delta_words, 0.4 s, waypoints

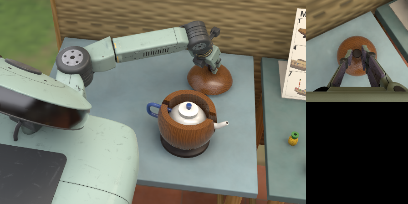R 226 1067 1172, 31 84 44, 81 0 -58, 24. Base. Camera 1147, 2 73 68, 100 -3 0

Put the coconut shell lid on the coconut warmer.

R left 26 up 134 near 69 cw 2 close 9 B500500500
